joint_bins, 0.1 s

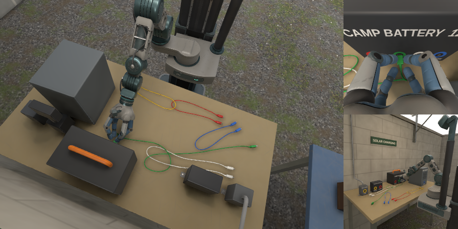R joints 89 -89 31 109 4 -12 139, 642 -194 76, 78 -7 -62, -50 -66 -56, 26, tips 0 -22 158, 22 0 157, 0 23 157, -23 0 157. Torso joints 535. Base. Camera 858 53 922, -43 -4 -90, -27 96 9

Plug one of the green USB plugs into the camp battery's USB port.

127 129 130 127 128 127 128 43 128 128 128 128 128 128 128 128 128 128 128 128 128 128 128 128
